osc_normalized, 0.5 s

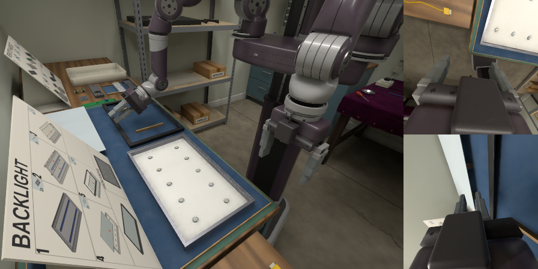R 508 -471 896, 85 -22 -48, -46 13 -88, 24. L 464 157 1012, 0 2 -100, -26 -97 -2, 94. Base. Camera 841 212 1306, -66 -50 -57, -63 78 5

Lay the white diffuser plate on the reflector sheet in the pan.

[0.107, -0.516, -0.086, -0.017, -0.026, -0.006, 0.50, 0.000, 0.000, 0.000, 0.003, 0.000, 0.000, -1.00, 0.000, 0.000, 0.000]
